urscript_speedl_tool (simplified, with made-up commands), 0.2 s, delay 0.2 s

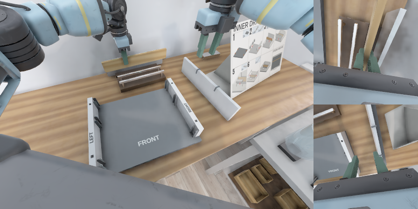R 172 224 401, 0 100 0, 94 0 34, 40. L -150 334 516, 0 100 0, -39 0 92, 12. Base. Head 13 53. Camera 437, 0 80 61, 100 0 0

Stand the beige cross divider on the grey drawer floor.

right: speedl(in_tool([0.000, 0.000, 0.000, 0.00, 0.00, 0.00]), a=5)
right: rq_move(163)
left: speedl(in_tool([0.054, -0.188, -0.029, -0.03, 0.01, 0.03]), a=5)
left: rq_move(254)
set_base([0.000, 0.000, 0.00])
set_head([0.00, 0.00])
